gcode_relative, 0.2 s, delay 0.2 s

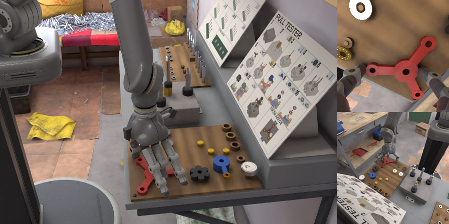R 366 -351 22, 0 -1 -100, 37 -93 1, 105, tips 0 -66 176, 30 123 158, 0 62 178, -30 124 158. Camera 220 -1124 716, 22 81 -55, 97 -26 0

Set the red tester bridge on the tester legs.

G91 G1 X2.6 Y5.8 Z23.1 A-0.1 B-0.1 C0.2 S87.5
M100 (thumb) 0.0 2.0 -0.8
M100 (index) 0.0 -4.5 3.4
M100 (ring) 0.0 -5.6 4.3
